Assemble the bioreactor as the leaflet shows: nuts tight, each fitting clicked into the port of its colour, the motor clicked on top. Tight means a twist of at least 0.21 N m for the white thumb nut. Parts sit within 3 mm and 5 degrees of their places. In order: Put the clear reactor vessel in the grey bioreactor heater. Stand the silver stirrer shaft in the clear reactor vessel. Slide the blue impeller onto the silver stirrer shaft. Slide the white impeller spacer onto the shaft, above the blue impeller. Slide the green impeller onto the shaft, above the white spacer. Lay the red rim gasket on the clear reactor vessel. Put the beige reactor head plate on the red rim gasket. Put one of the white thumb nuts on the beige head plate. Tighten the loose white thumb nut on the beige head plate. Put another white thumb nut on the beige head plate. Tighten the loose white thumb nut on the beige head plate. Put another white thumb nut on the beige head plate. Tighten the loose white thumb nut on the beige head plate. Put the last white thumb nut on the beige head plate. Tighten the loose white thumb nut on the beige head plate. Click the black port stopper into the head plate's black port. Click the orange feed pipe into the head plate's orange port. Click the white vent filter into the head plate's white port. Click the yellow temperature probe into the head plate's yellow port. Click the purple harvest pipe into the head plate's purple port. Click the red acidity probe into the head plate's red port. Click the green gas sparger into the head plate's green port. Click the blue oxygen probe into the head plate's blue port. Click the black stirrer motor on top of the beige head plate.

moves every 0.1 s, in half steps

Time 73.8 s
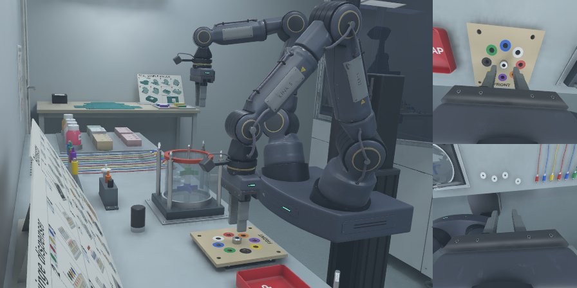C511 R488538622500600500461500592030e564467632 L517592481500600501461499592036e566474499

L503516498
hold
hold
L501498502
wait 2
L503512501
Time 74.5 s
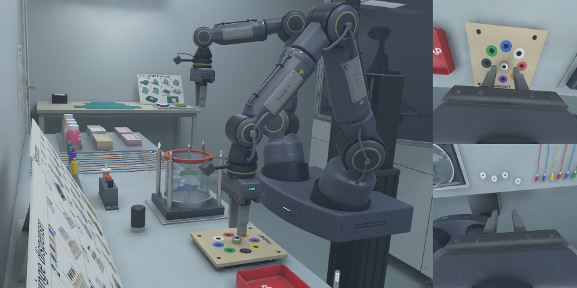C511 R488538622500600500461500592030e564467632 L517594481499600500461500592036e565475499

L504524500e477510501
L503528498e474512500
L502524499
L503514501500500500500
hold
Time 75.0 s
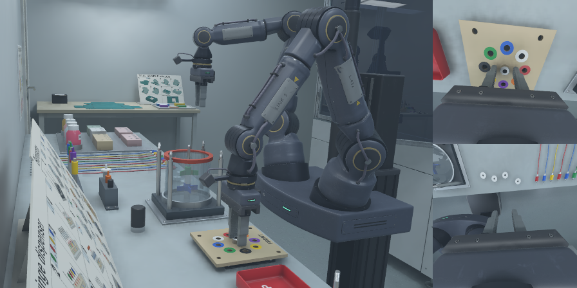C511 R488538622500600500461500592030e564466632 L518600481500600500461500592036e560477498

hold
L500498500500500500464
hold
hold
hold
hold
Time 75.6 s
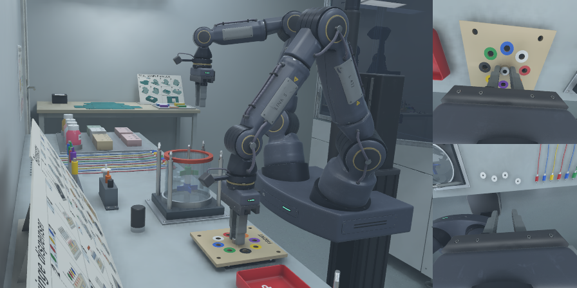C511 R488538622500600500461500592030e564466632 L518600481500600500461500592021e560477498

hold
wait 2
L501482502
L500462504
L493436514
L485416524
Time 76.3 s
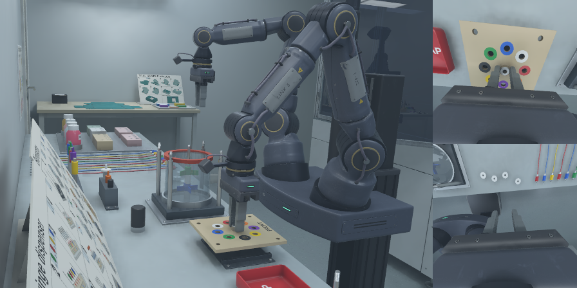C511 R488538622500600500461500592030e564466632 L516590482500600500461500592021e565474500

L478404533
L475400535
L476400537
L474402541
L467410549
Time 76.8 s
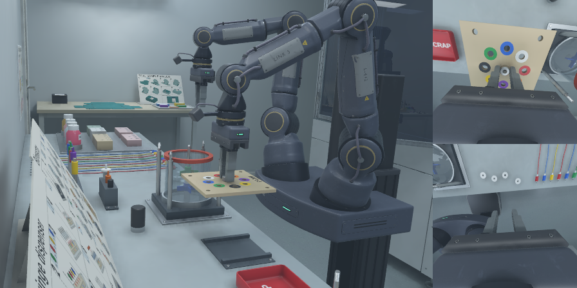C511 R488538622500600500461500592030e564466632 L509564492500600500461500592021e577469505

L462420555
L455430567
L450444575
L443462582
L442478584
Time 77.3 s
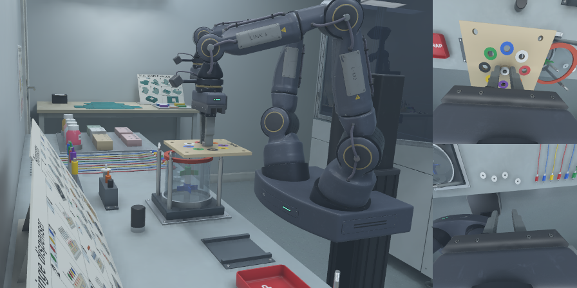C511 R488538622500600500461500592030e564466632 L495549512500600500461500592021e572469512

L442490587
L442496584e445520552
L445500581
L451500572
L464502554
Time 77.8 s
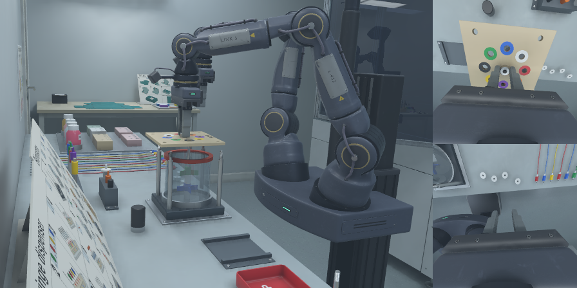C511 R488538623500600500461500592030e564467632 L480549534500600500461500592021e557475525

L480504532
L493502512
hold
L503498498
hold
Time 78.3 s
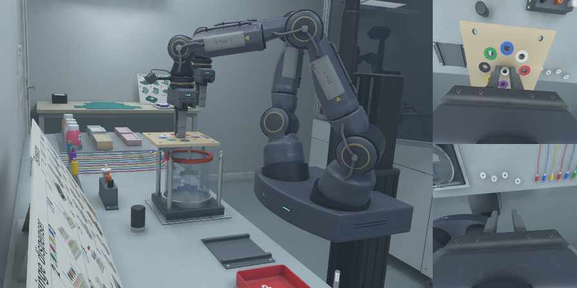C511 R488538623500600500461500592030e564467632 L478550537500600500461500592021e554476527

hold
hold
L503496498
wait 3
L511500510
L520502520
L528504532
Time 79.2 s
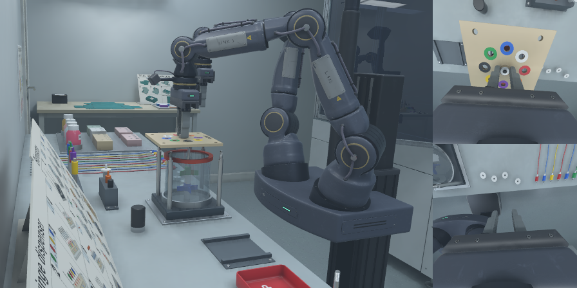C511 R488538623500600500461500592030e564467632 L480551539500600500461500592021e556476527

L528506537
L523510528
L514510515
L508506505
hold
